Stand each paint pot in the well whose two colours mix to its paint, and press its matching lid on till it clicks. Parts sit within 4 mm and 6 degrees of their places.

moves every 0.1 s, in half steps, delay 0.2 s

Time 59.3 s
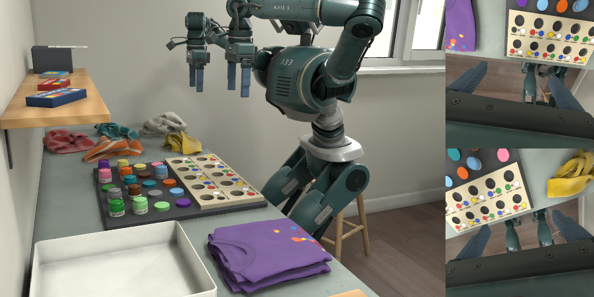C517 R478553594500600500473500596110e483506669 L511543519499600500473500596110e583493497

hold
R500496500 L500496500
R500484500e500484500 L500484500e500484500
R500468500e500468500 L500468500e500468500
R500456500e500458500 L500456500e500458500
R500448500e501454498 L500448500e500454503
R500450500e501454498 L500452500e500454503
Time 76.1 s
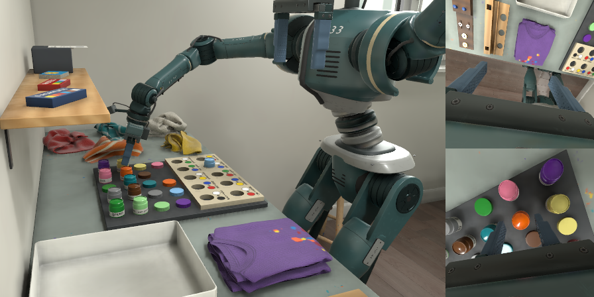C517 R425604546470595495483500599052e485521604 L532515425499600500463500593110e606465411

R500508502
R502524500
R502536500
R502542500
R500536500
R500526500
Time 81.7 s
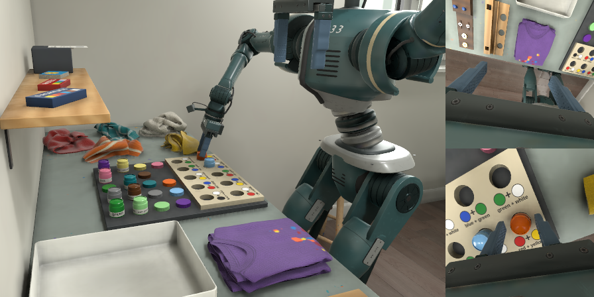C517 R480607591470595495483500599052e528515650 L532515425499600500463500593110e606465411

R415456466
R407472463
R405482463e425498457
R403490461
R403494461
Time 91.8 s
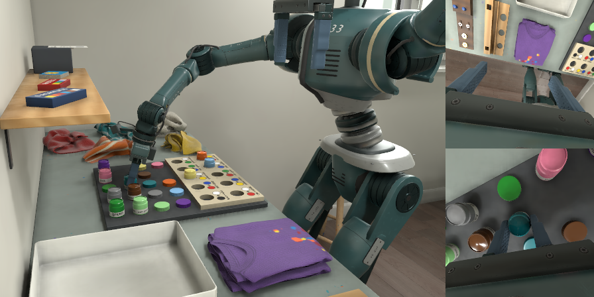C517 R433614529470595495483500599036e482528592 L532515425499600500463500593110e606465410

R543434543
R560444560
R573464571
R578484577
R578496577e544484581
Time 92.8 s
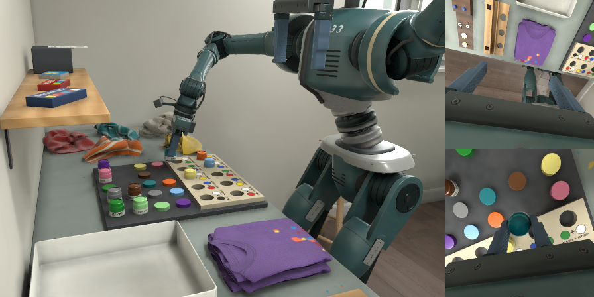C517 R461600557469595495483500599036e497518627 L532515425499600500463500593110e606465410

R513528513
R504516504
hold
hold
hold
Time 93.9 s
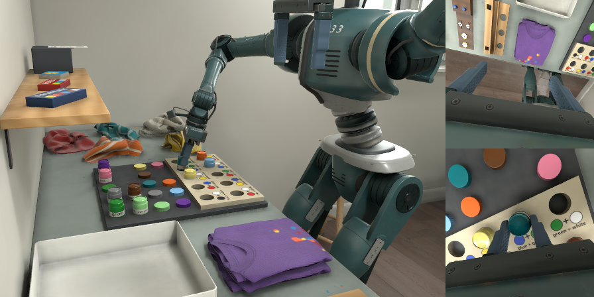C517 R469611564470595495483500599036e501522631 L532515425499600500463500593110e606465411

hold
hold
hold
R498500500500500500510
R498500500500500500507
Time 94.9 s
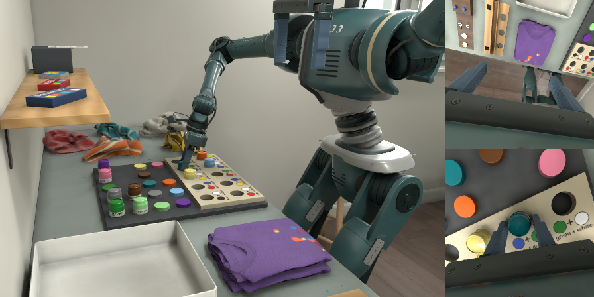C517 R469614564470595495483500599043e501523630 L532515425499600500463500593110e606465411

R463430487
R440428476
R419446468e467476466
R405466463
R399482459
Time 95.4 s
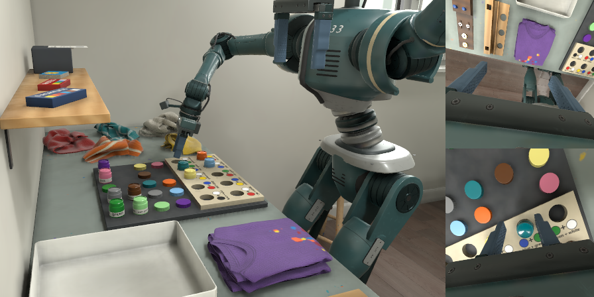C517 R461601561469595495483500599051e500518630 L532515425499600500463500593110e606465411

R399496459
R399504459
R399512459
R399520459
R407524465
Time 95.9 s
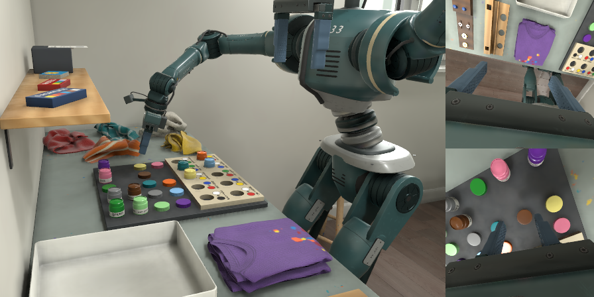C517 R433596550470595495483500599051e487518610 L532515425499600500463500593110e606465411

R420526470
R440524478
R463522487
R481514493
R494508498
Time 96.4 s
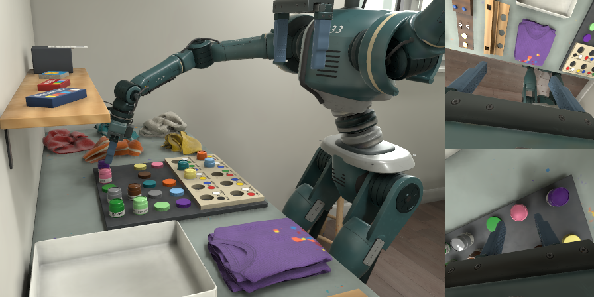C517 R413602542470595494483500599051e482524593 L532515425499600500463500593110e606465411

hold
hold
hold
R500516502
R500532502
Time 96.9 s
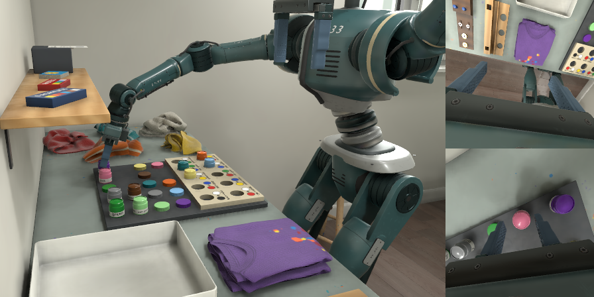C517 R411604541469595495483500599051e482526590 L532515425499600500463500593110e606465411

R500542500
R500540500
R502530500
R500518500500500500480
R500508502
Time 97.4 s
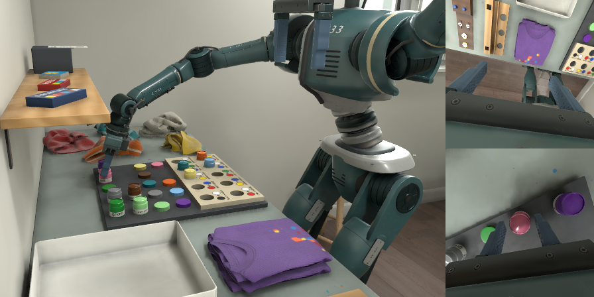C517 R411612541470595495483500599051e482530588 L532515425499600500463500593110e606465411

hold
R502500500
hold
hold
hold
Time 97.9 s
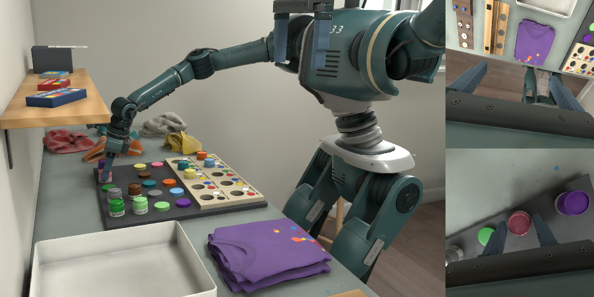C517 R411614541470595495483500599043e482531587 L532515425499600500463500593110e606465411

hold
hold
R514490497500500500494
R532482494
R561478488
R587480480e503464546
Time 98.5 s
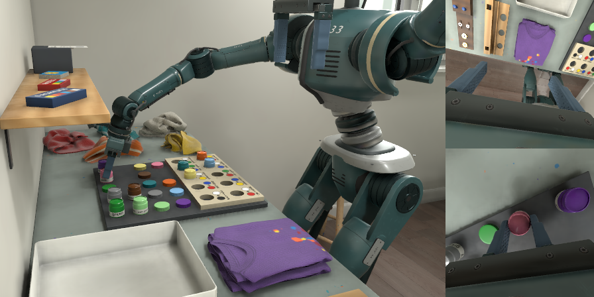C517 R414612540469595495483500599037e482529590 L532515425499600500463500593110e606465411

R600484475
R604486474
R607490476
R604492474
R604494474
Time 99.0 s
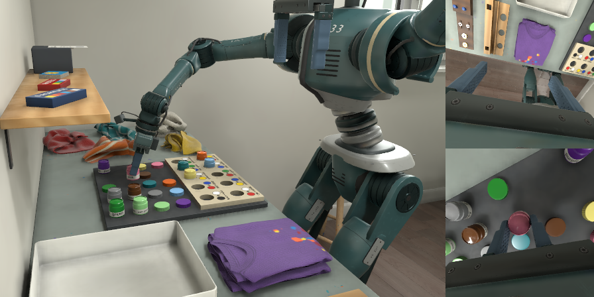C517 R440608535469595495483500599037e484523600 L532515425499600500463500593110e606465410

R604494474
R604494474
R604496474
R604498474
R604500474
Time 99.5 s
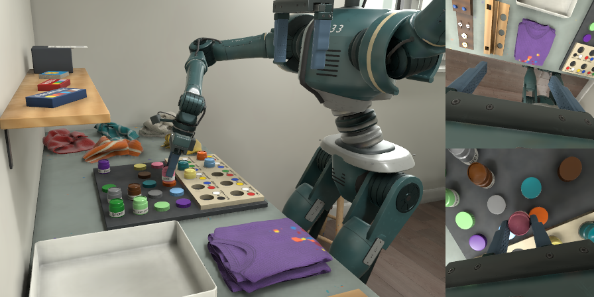C517 R467606528469595495483500599037e484524600 L532515425499600500463500593110e606465410

R605500476e493516460
R607500476
R604502474
R600504475
R589506480500500500500
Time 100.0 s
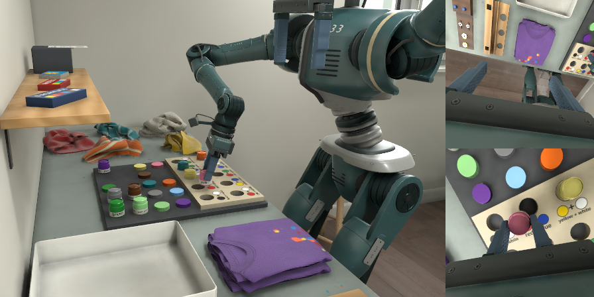C517 R493606522470595495483500599037e482527592 L532515425499600500463500593110e606465410

R575508483
R551510488
R527510492
R512506497
hold
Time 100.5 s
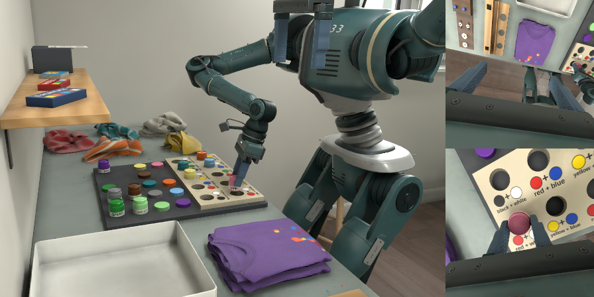C517 R512608517469595495483500599037e483536578 L532515425499600500463500593110e606465410

hold
hold
R500504498
R500510498
R500516500
R500520500
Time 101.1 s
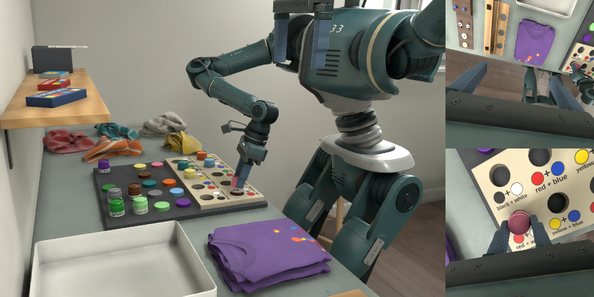C517 R513610517469595495483500599037e484538577 L532515425499600500463500593110e606465410

R500520500
R500516500
R500510500
hold
hold
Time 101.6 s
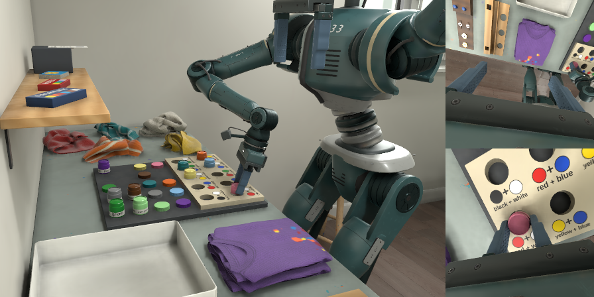C517 R513614517469595495483500599037e485540577 L532515425499600500463500593110e606465410

R500500500500500500510
R500500500500500500507
hold
hold
R500498500500500500508
R498484500
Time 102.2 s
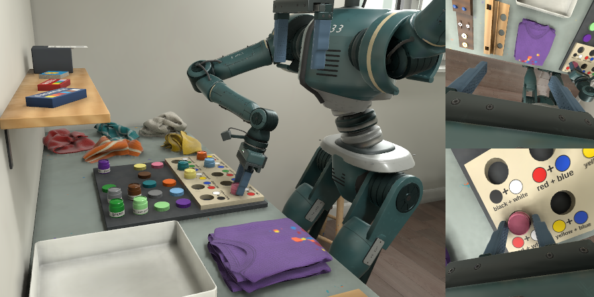C517 R513614517469595495483500599044e485540577 L532515425499600500463500593110e606465410

R494466496
R477444490
R455430481
R434438471
R417454464
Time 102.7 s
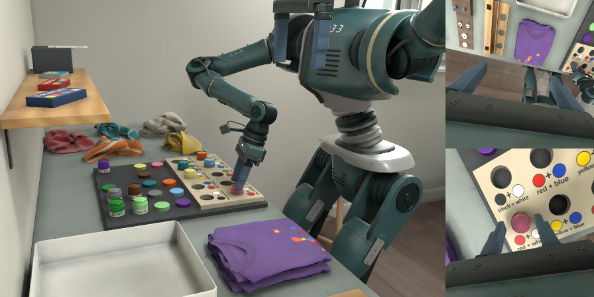C517 R510605516469595495483500599052e482533578 L532515425499600500463500593110e606465410

R407472461
R405484459
R403494459
R403500459
R403508459
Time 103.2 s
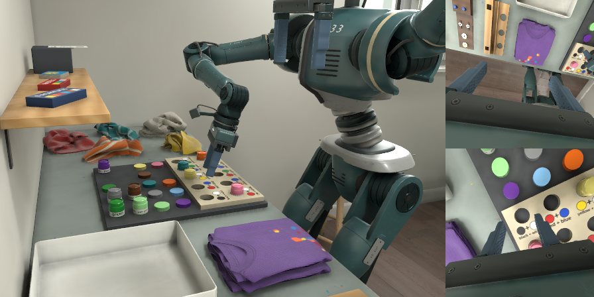C517 R487596506470595495483500599052e480525578 L532515425499600500463500593110e606465410

R405512459
R407518461
R409522462
R419524468
R436524473
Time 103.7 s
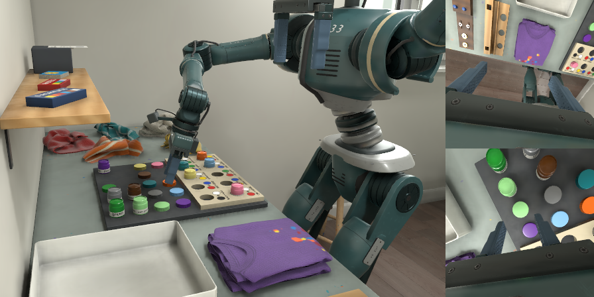C517 R461599495470595495483500599052e481526569 L532515425499600500463500593110e606465410

R459520481
R477516490
R490508495
hold
hold
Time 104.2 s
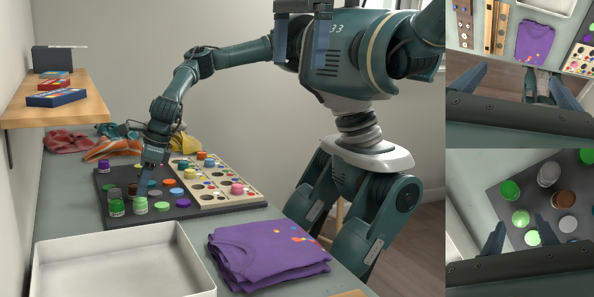C517 R449604490470595495483500599052e483529563 L532515425499600500463500593110e606465410

hold
R500516502
R500532502
R500542502
R500540500
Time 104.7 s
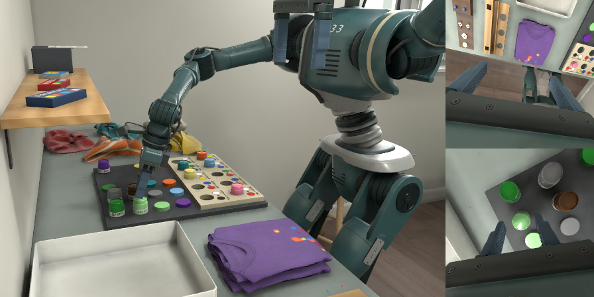C517 R448606490469595495483500599052e483529562 L532515425499600500463500593110e606465410

R500530500
R502518500502500500480
R502508500
R502502502500500500500
R500500502
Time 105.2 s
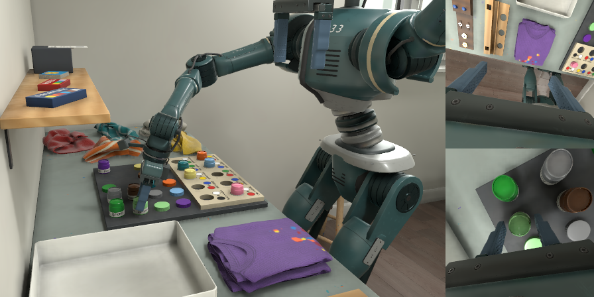C517 R449614490470595495483500599046e485534560 L532515425499600500463500593110e606465410

hold
hold
R500500500500500500494
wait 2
R502484504
R503464514
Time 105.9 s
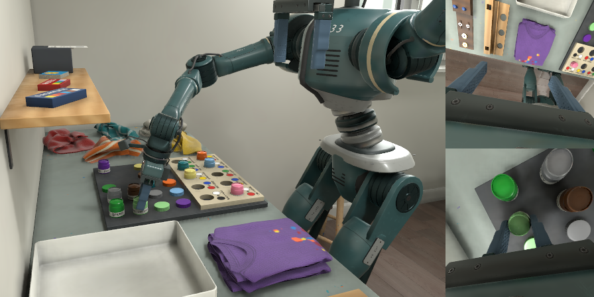C517 R449614490470595495483500599037e485534561 L532515425499600500463500593110e606465410

R505446540
R509442566
R512448587
R513460597
R515470603
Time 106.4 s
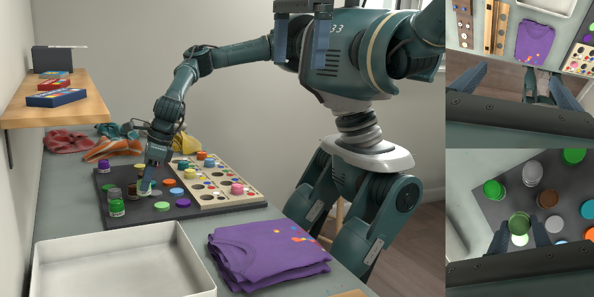C517 R450601502469595495483500599037e481526576 L532515425499600500463500593110e606465410

R516478605
R516484607
R514488607
R516492605
R516496605
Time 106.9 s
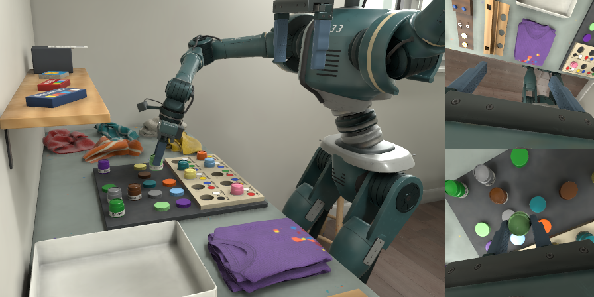C517 R454596530469595495483500599037e485521604 L532515425499600500463500593110e606465410

R516500607
R514504607
R516510605
R515516603
R515524603
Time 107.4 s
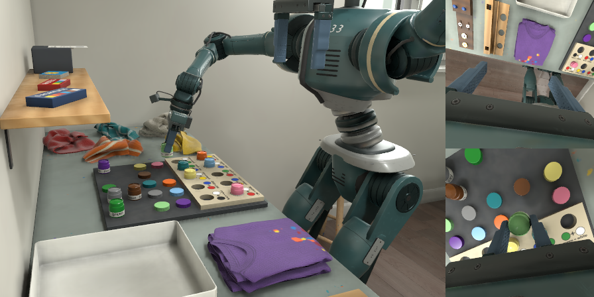C517 R458596559469595495483500599037e499518629 L532515425499600500463500593110e606465410

R513532597
R510540580
R508544558
R504536534
R501526514
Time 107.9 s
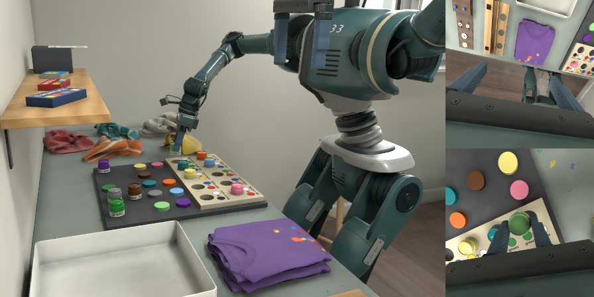C517 R461605581469595495483500599037e513518641 L532515425499600500463500593110e606465410

R500514504
hold
hold
R500504498
R500510498
R500516500
